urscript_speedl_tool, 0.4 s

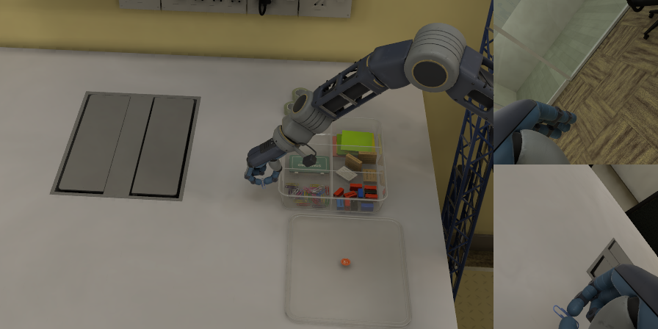R 41 1273 1351, -1 100 -3, -100 -1 -5, 0, tips 14 28 90, 16 45 92, 6 37 57, -8 35 51. L 743 1011 724, 0 100 0, 7 0 100, 81, tips 13 10 103, 18 -89 104, 3 -89 105, -11 -90 102. Camera 2103, 0 67 74, 100 -1 0

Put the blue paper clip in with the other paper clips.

speedl(in_tool([-0.056, -0.195, 0.014, 0.01, -0.06, -0.02]), a=5) # right
rq_move(255) # right
set_thumb([0.000, 0.000, 0.000]) # right
set_index([0.000, 0.000, 0.000]) # right
set_middle([0.000, 0.000, 0.000]) # right
set_ring([0.000, 0.000, 0.000]) # right
speedl(in_tool([0.000, 0.000, 0.000, 0.00, 0.00, 0.00]), a=5) # left
rq_move(0) # left
set_thumb([0.000, 0.000, 0.000]) # left
set_index([0.000, 0.000, 0.000]) # left
set_middle([0.000, 0.000, 0.000]) # left
set_ring([0.000, 0.000, 0.000]) # left
